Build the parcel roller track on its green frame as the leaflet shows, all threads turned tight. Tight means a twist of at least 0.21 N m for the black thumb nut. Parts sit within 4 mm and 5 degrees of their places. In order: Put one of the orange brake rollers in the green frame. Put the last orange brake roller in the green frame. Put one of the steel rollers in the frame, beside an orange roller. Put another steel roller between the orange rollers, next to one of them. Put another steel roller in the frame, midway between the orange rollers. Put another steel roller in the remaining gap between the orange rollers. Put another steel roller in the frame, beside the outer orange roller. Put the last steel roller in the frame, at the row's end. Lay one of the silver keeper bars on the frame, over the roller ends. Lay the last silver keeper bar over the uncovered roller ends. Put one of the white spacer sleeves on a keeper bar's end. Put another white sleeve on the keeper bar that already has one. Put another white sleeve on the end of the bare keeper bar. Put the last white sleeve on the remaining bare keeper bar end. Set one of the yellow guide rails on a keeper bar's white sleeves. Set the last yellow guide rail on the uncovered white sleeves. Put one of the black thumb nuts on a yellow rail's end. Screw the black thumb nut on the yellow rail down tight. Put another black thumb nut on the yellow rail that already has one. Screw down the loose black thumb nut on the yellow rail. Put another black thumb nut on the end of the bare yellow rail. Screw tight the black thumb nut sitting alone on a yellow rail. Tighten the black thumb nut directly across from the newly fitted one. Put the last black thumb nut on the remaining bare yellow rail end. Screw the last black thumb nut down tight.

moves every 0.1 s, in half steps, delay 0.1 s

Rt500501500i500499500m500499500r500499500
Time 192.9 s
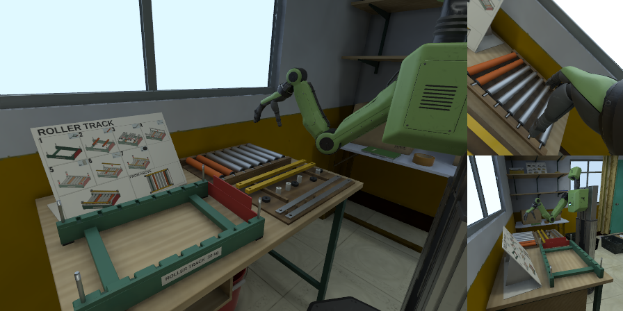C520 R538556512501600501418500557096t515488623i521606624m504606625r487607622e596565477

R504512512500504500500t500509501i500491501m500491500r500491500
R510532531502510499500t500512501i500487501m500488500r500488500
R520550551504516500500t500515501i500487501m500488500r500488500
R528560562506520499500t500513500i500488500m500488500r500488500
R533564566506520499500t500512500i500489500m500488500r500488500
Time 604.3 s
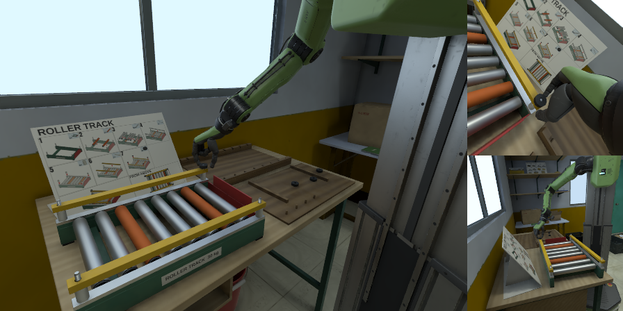C520 R477580443499600501405499532022t515520624i516571625m507543574r490541566e554483453

R513500464499500498500
R517498482498500496500
R516500500498500496500
R507500512
R498502517500500500500i500498500
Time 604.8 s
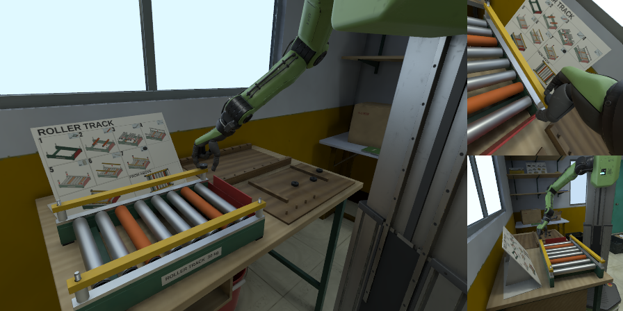C520 R480580437500600499405500532025t515520624i515576625m507543574r490541566e557485451

R498504522i499498500
R499504523503502501500i499499500
R502504521502502499500i499497500
R506502520
R510500515
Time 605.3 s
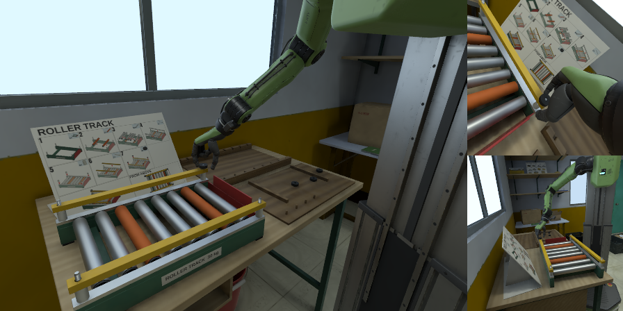C520 R479580441500600500405500532025t515520624i515576626m507543574r490541566e556484452

R509500509499500498500i500495499
R510500506499500498500i500495499
R512500505i500494499
R512500505499500498500
R511500503i500492499
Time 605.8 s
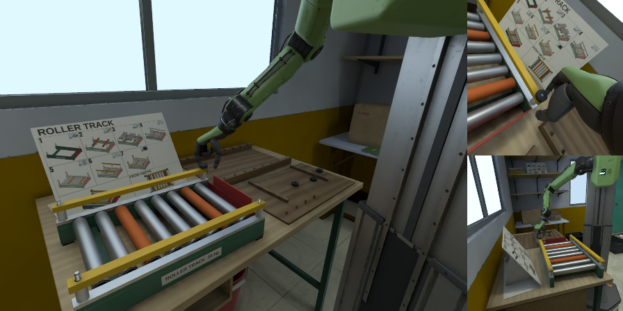C520 R481580443501600499405502532026t515520624i514578626m507543574r490541566e555481453

R510500502501502497500i500491499
R506498499i501491499
R503498496500500500500i502492499
hold
Ri502492499
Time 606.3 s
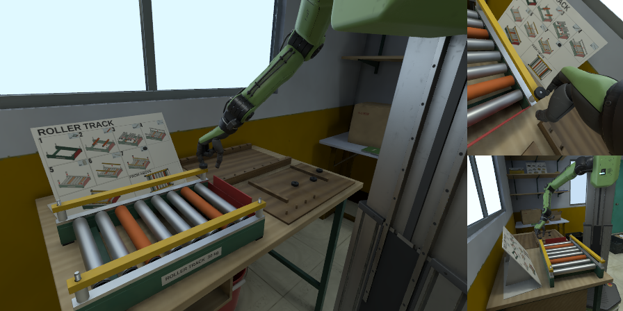C520 R482580444502600500406502533024t515520624i514575625m507543574r490541566e555480454

hold
R501498497
R498498505
R495498512
R486500508502500504500
R476502497501500506500t500503500i500500501
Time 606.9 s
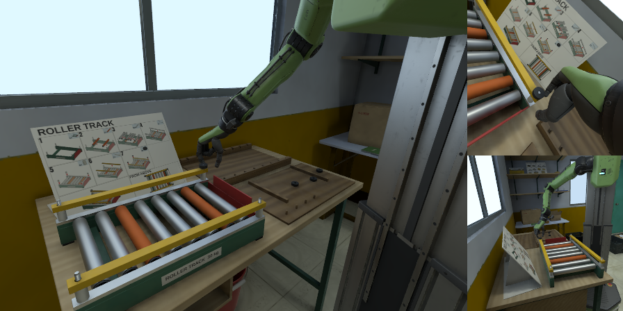C520 R482580446502600499406502533022t515519624i516569625m507543574r490541566e554479454

R475502486501500506500t500505499i500498500
R481502481502500504500t499503500i499503501
R488502486
hold
R500500500500498500500i500501500
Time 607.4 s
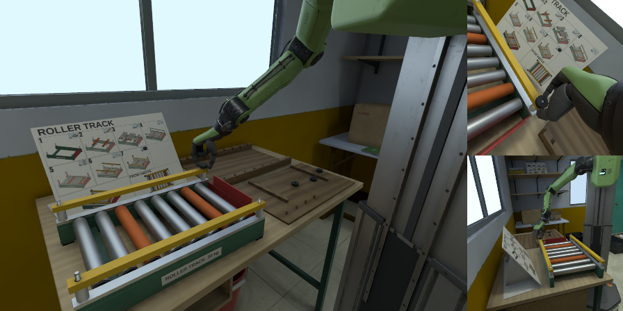C520 R476581443498600501406498533019t515523624i515570626m507543574r490541566e555486451

R500500500t501504500i500495500
R500500500500500500500t501505500i500494500
Rt501500500i500494500
Rt500501500i500498500
Rt501511498i501490497m500500499r500500499
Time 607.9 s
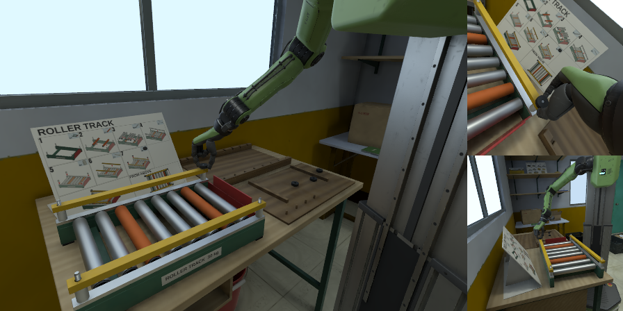C520 R477581443498600501405498532015t515524625i515566626m507543574r490541566e555486451

Rt502520495i503482494m500500497r500500497
R499500498500502500500t502518495i503485495
R499500498500514500500t502518495i503484495m500500497r500500497
R498498496500526500500t502519495i502482494m500500497r500500497
R498498496500534500500t504523493i503479492m500500497
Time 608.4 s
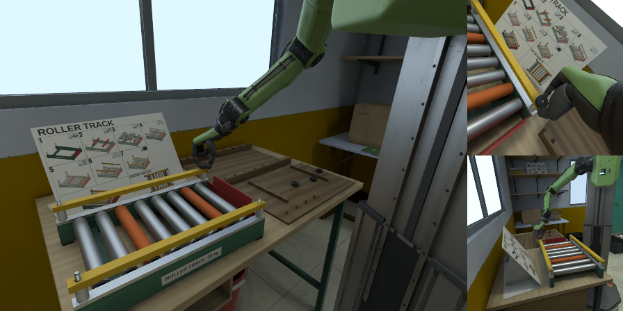C520 R477581443498600501407498537012t514526624i516563625m507543571r490541563e555486451

R497500499500536500500t506526491i504476490m500500497r500500497
R499500498500538500500t508530489i505473488m500500497
R498498496500538500500t510534487i504471486m500500497r500501497
R496498497500538500500t511536485i505468484m500500497
R496498497500540500500i506469485m500501498r500501498
